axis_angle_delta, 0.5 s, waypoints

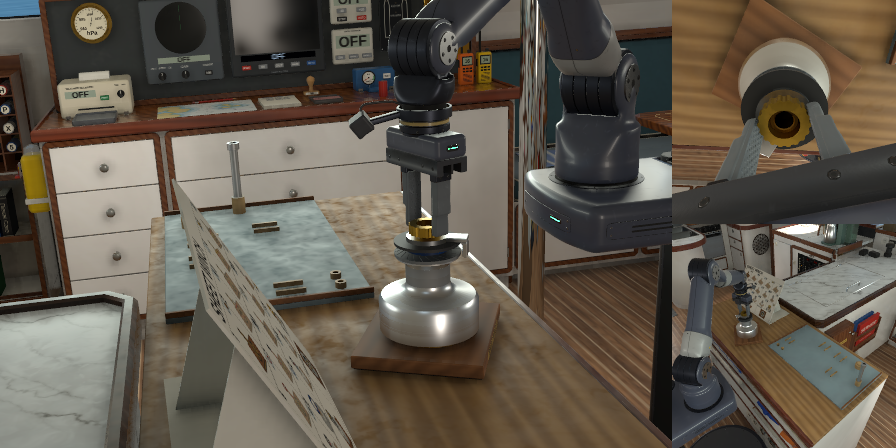R 477 347 1032, 1 0 -100, 35 -94 0, 46. Base. Camera 770 1362 1368, -16 -94 -30, -98 19 -6

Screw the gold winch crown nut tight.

position: 0.0 -0.1 0.0; rotation: 0.00 0.00 -1.00 63.1; gripper: 3.7
base: 0.0 0.0 0.0
